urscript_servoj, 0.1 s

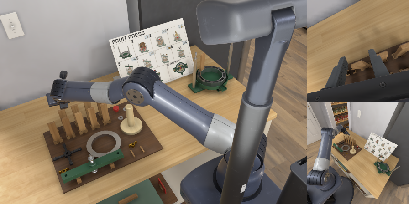R joints -40 70 33 -33 49 -116, 703 423 176, 64 1 -77, -10 -99 -9, 43. Torso joints 546. Base. Camera -329 491 1041, 66 -32 -68, -47 -88 -4
servoj([-0.6995, 1.2203, 0.5826, -0.5760, 0.8486, -2.0292])
rq_move(155)
set_torso([0.546])
set_base([0.000, 0.000, 0.0000])

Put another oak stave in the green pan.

servoj([-0.7197, 1.2605, 0.5071, -0.5746, 0.8862, -2.1666])
